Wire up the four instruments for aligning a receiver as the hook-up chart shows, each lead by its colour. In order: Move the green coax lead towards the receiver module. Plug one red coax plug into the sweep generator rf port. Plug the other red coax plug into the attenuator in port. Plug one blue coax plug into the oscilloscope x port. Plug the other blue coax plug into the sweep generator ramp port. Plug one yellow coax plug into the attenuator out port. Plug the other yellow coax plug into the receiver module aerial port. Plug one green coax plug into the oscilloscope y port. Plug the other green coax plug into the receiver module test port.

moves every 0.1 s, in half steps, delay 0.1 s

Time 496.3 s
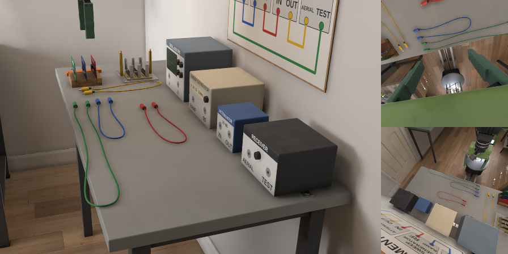C524 R428572568500600500534500406104e334446543

hold
B504500500
B515500500
B530500500
B544500500
B552500500
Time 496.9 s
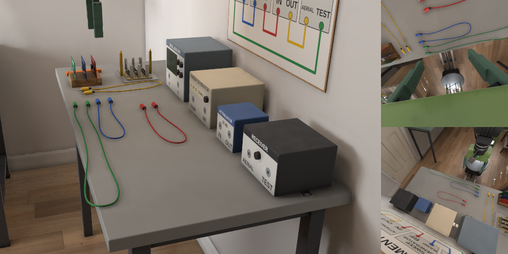C524 R438572572500600500534500406104e344446546

B554500500
B552500500
B545500500
B534500500
B519500500
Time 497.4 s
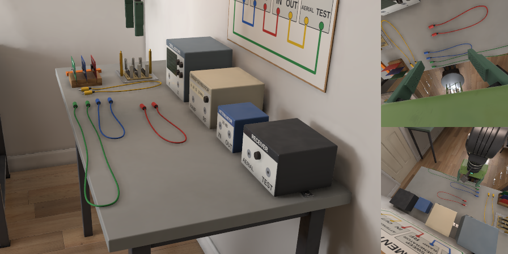C524 R463572581500600500534500406104e368446555

B506500496
B499500484
B498500468
B499500451
B500500440
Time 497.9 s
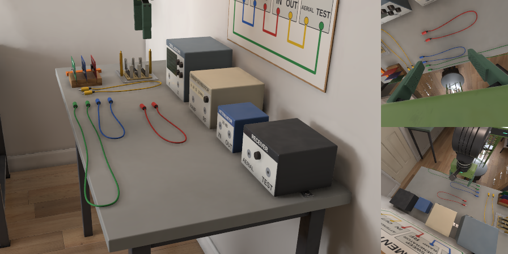C524 R468572561500600500526500403104e372446543

B501500434
B501500434
B501500440
B500500451
B500500467
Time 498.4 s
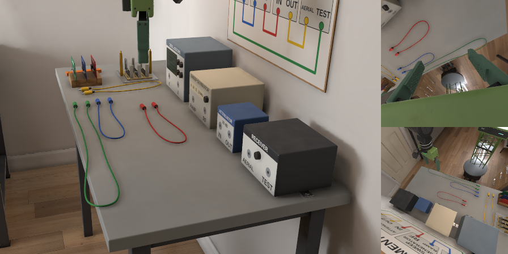C524 R473572505500600500504500400104e375446509

B500500485
hold
hold
hold
hold
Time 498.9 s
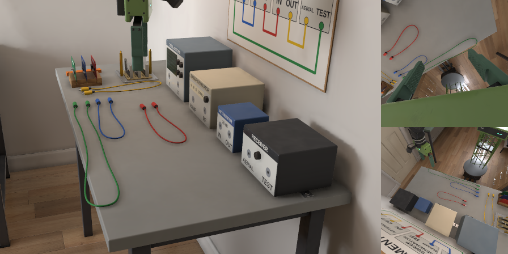C524 R472572499500600500501500400104e375446506

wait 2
R500506500
R500518500e500518500
R500532500e500532500
R500542500e500542500
R500548500e502544499
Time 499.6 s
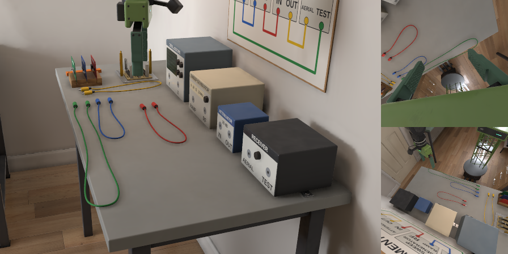C524 R472577499500600500501500400104e375452506

R500550500e502546499
R500546500e502544499
R500540500e500542500
R500542500e500542500
R500542500e500542500
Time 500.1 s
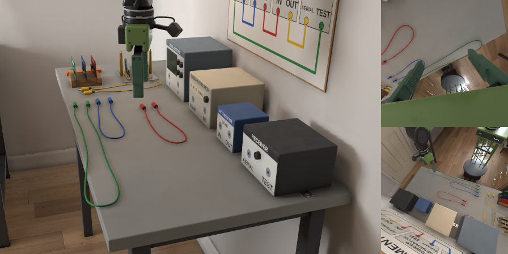C524 R472590499500600500501500400104e375464506

R500542500e500542500
R500540500e500542500
R500544500e500542500
R500540500e500542500
R500542500e500542500
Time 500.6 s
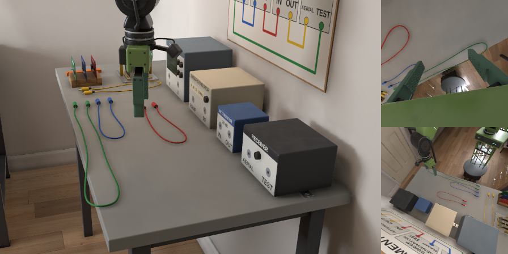C524 R472601499500600500501500400104e375475506

R500542500e500542500
R500540500e500540500
R500530500e496536500
R500518500e496526500
hold
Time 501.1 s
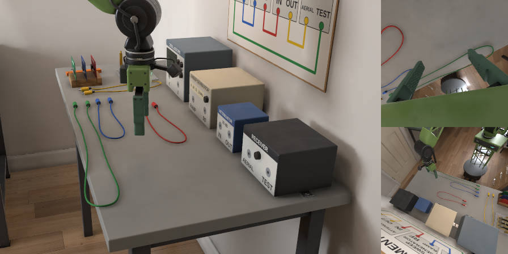C524 R472610499500600500501500400104e375485506

hold
hold
hold
hold
R496506484500500500460
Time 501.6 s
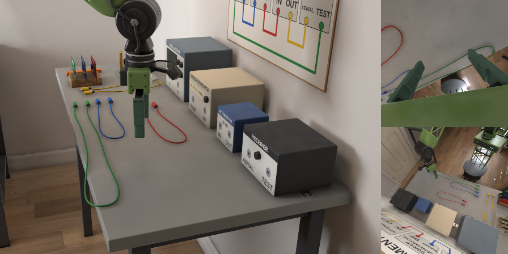C524 R472611499500600500501500400104e375485506

R489512468500500500460
R481520441500500500460
R476528422500498500460
R472532406501490497460
R471536404500480494465
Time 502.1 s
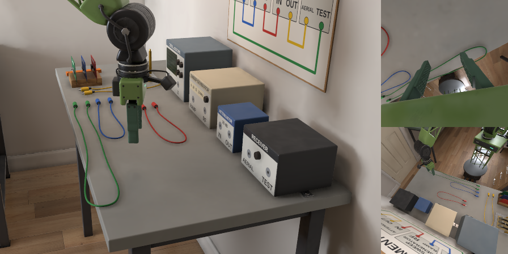C524 R468615485500600500503500400054e374485496

R472536406501472491500
R473540410501470491500
R476542417501472491500
R480540433502474493500
R484536448502482495500
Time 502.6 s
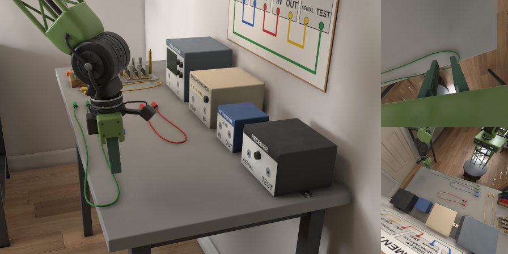C524 R461626461508600502527500404026e372486480

R490526463501490497500
R492516480499494498500
R496508491
R499502496
hold
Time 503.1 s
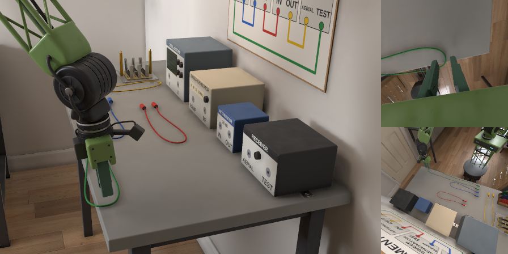C524 R458631454510599503535500406026e372488476

hold
hold
R500510500500502500496
R500520500
R500530500
R500534500
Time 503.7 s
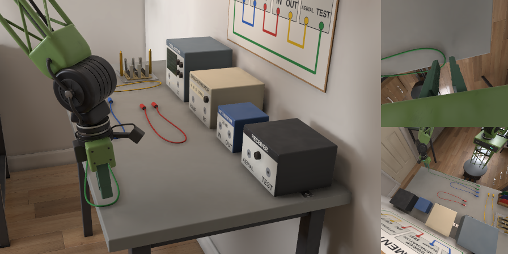C524 R458634454510599503534500406022e373490476

R500534500
R500528500
R500514500
R500508500
hold
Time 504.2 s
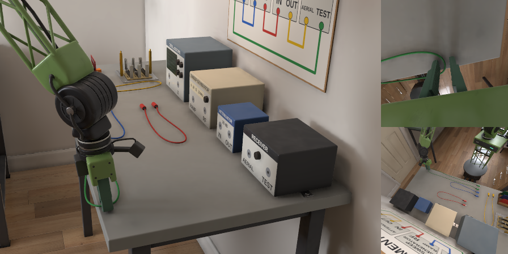C524 R458640454510599503534500406022e376494475

R500502500500500500478
R500504500
R500506500
hold
hold
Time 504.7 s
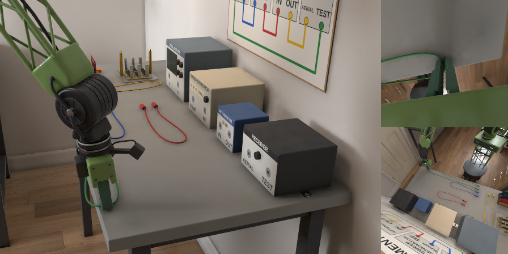C524 R458641454510599503534500406003e376494475

hold
hold
R505490502500496500500
R512480508500492500500
R531478520500486500500
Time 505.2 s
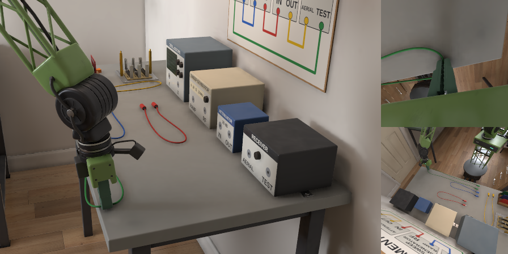C524 R459639455510599504536500407003e376493476

R552484533501480502500
R564494542501476502500
R566498543500474500500
R567500540499476498500
R564504542501478497500
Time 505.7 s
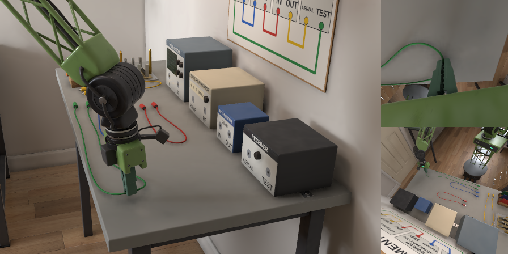C524 R473637464508600505553500415003e383501482

R552508533502482499500
R537508522500486500500
R522510513500490500500
R509508507
hold
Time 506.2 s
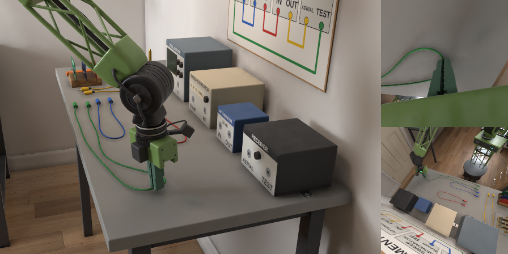C524 R484639470507600507564501423003e388508485

hold
hold
hold
R500500500500500500523
hold
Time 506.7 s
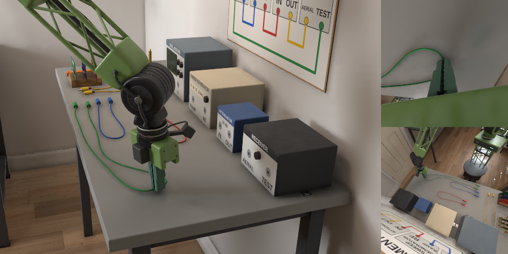C524 R484639470507600507564501423006e388508485

hold
hold
hold
hold
R500492504499496498500
R499480513501492497500
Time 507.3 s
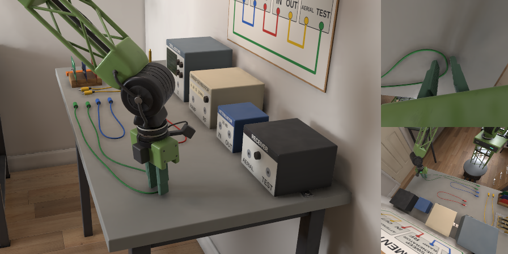C524 R484639471507600507565500424026e388508485

R497458531503486497500
R495438552507476495500
R493428574508468493500
R491436587510466492500
R490452601510466494500
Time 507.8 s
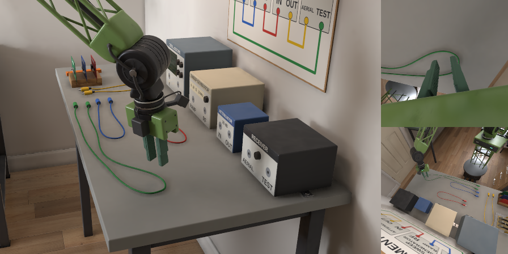C524 R483624486511598514581500441026e382496492

R489468608510464494500
R488484612511464496500
R488496612511466496500
R489500614511466496500
R489500614511464496500
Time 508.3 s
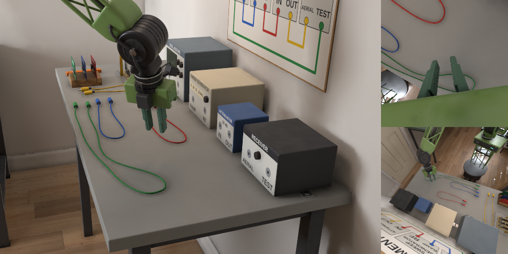C524 R480620515509596526595500469026e380492505

R488504612512464497500
R488506612513466499500
R486504613513466499500
R486504613513464499500
R486504613513464501500
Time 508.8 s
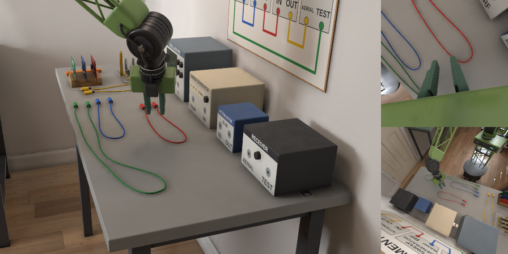C524 R477620546500593538600500502026e383495519

R488504612512466502500
R488504612512466502500
R486502611512466502500
R488510610512468504500
R485512609510472505500
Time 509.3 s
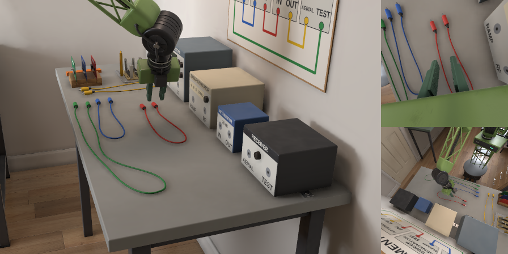C524 R473622575485588545594500533026e387503535

R488518601508480503500
R490522590504490500500
R492524572
R495524552
R497520531
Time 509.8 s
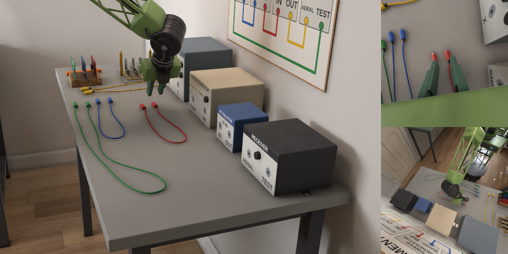C524 R471628597479586546591500542026e389511548

R500512515
R498504507
hold
hold
hold
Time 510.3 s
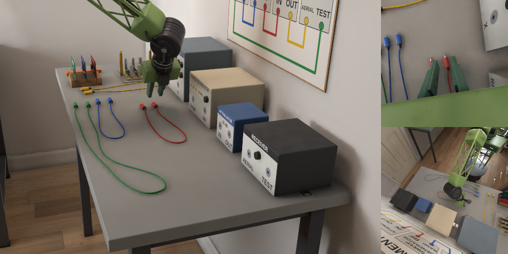C524 R471629599479586546591499542026e389512549

R500510500500500500496
R500518500
R501530502498500501500
R501534502
R501534502
R500526500
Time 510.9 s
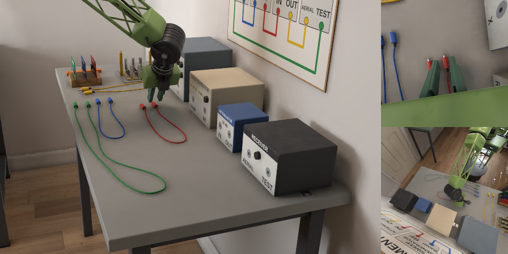C524 R471636600479587545591500542022e391516550

R500516500
R500510500
hold
R500500500500498500478
hold
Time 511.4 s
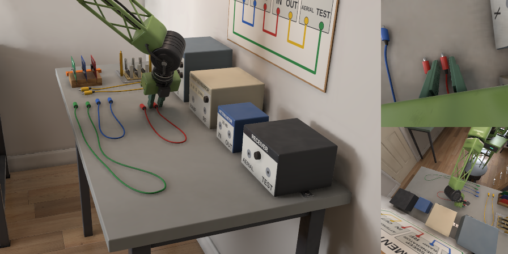C524 R471639600479587545591500542020e392517550

R500500500500500500500
hold
hold
hold
hold
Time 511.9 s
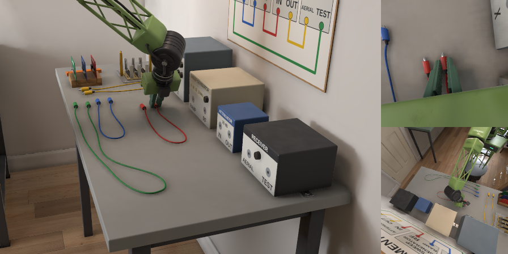C524 R471639600479587545591500542012e392517550

hold
R500488500500502500500
R502472499500508500500
R505460496500520500500
R509456494500530500500
R508454493500534500500
R510454492500536500500
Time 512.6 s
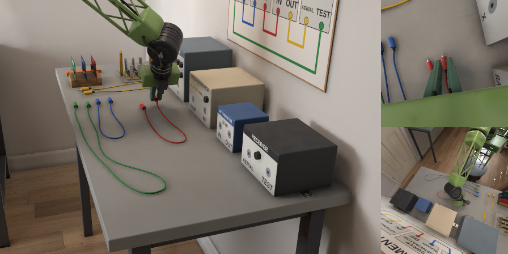C524 R472629599488587549597500524012e387508548

R511454489500536500500
R512456487500536500500
R515462479500536500500
R519468473500536500500
R523480465498536501500
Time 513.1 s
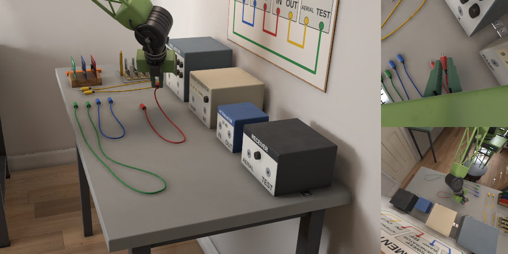C524 R476619595503587550600500493012e381497544

R524486463497536499500
R525496460499536498500
R524502458500538500500
R524508458500538500500
R524510458500536500500
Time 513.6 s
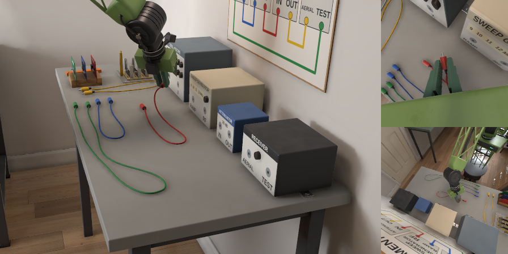C524 R482617584519587546592501460012e379492539

R524512458500536500500
R522516459498536501500
R524514463497536499500
R528516463499536498500
R528518463500536500500
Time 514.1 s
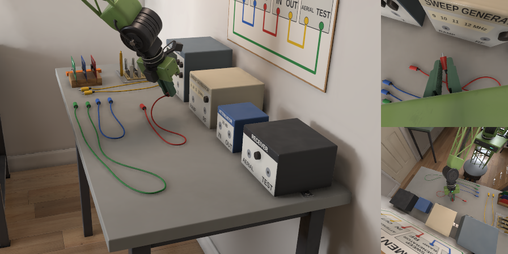C524 R488621574533587536574500432012e379492537

R529518465500536500500
R533518470500538500500
R535520473500536500500
R535520480498532501500
R533516485497530499500
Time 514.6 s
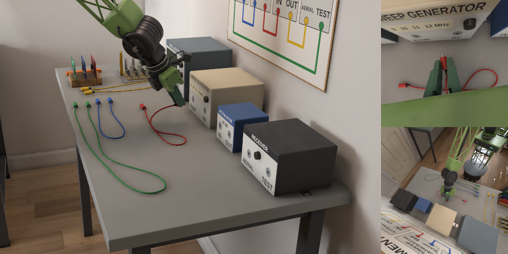C524 R497626565543587524548501412012e382497537

R529514493499522498500
R525514497500514500500
R517512500
R509506501500502500500
R504500500
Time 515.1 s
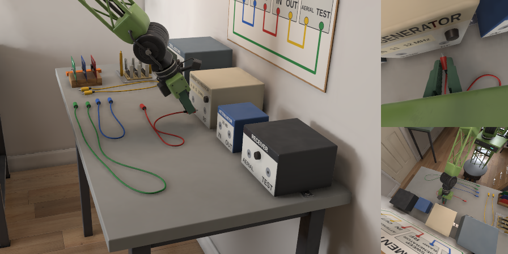C524 R503630564546587517534500406012e385502539

hold
hold
hold
hold
R502500499
R507500497
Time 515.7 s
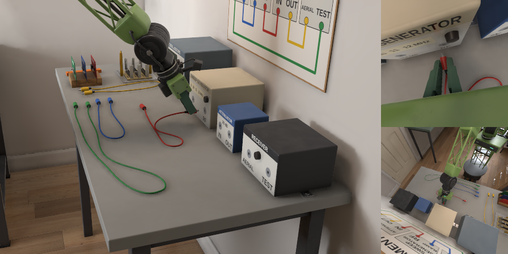C524 R504629564546587517534500406012e385502539

R509498496
R509498496
R509500496
R510500498
R511500500
